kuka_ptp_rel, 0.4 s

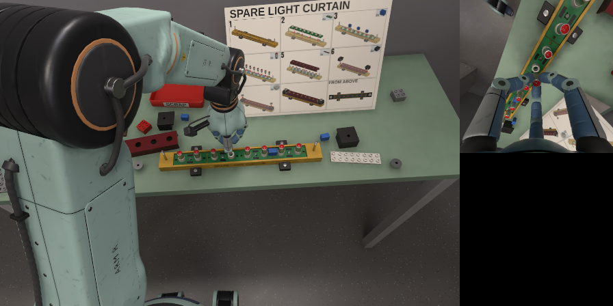R joints 22 17 111 5 45 -25, 399 -161 87, 0 1 -100, 100 0 0, 11, tips 0 -13 147, 12 7 147, -12 7 147. Torso joints 253. Base. Camera -29 -196 722, 53 5 -85, -3 -100 -7

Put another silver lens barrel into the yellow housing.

PTP_REL {A1 0.09, A2 1.53, A3 0.69, A4 0.23, A5 -2.22, A6 -0.38}
GRIP(0.0)
